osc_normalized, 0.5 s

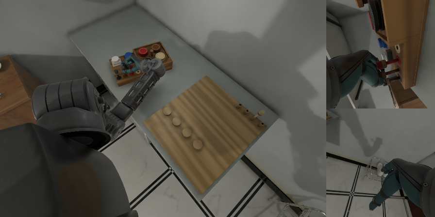R 367 -465 928, 0 0 -100, 100 0 0, 96, tips 15 -12 123, 21 106 124, 4 106 125, -13 107 122. L 142 664 861, -92 12 -38, -11 -99 -4, 19, tips 15 -29 125, 24 -64 126, 6 -64 125, -10 -43 57. Base. Head 72 64. Camera 179 59 1502, 14 42 -90, 95 -31 0

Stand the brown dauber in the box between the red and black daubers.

[0.000, 0.000, 0.000, 0.000, 0.000, 0.000, -1.00, 0.000, 0.000, 0.000, 0.000, 0.000, 0.000, 0.000, 0.000, 0.000, 0.000, 0.000, 0.000, 0.001, 0.000, -0.046, 0.000, 0.000, 0.000, 0.91, 0.000, 0.000, 0.000, 0.000, 0.000, 0.000, 0.000, 0.000, 0.000, 0.000, 0.000, 0.000, 0.000, 0.000, 0.000, 0.000, 0.000]
